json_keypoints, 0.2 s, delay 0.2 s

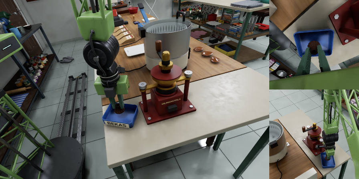R 669 -80 60, 0 0 -100, 99 -11 0, 21. Base. Camera 788 -480 461, -8 78 -62, 99 0 -13
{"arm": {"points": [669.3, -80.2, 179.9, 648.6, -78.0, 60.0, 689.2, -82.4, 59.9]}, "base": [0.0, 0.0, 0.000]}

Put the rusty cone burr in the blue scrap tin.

{"arm": {"points": [669.2, -80.5, 143.2, 652.5, -78.9, 23.2, 685.4, -82.5, 23.2]}}
